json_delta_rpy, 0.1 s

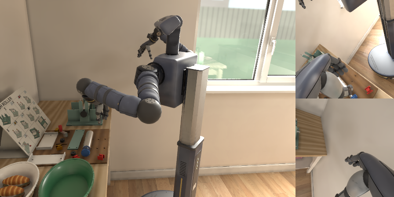R 460 -335 417, 0 0 -100, 100 0 0, 96, tips 15 -12 123, 21 106 124, 4 106 125, -13 107 122, -28 104 102. L 197 413 238, 0 0 -100, -26 97 0, 35, tips 15 -22 124, 21 -71 125, 4 -72 126, -13 -72 122, -27 -74 109. Base. Camera -544 1156 731, 51 -79 -34, -83 -55 4

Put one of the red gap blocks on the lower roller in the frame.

{"base": {"forward": 9.9, "left": 0.1, "turn_left": 1.3}}
